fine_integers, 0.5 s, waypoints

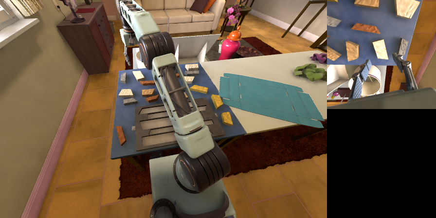R 704 184 938, 13 4 -99, -31 95 0, 77. Base. Camera -8 122 1336, 58 -10 -81, -18 -98 0
70367,18367,93759,-4644,29683,340,7661,0,0,0

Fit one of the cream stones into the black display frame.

70362,18375,86096,-4644,29685,342,7659,0,-1,0
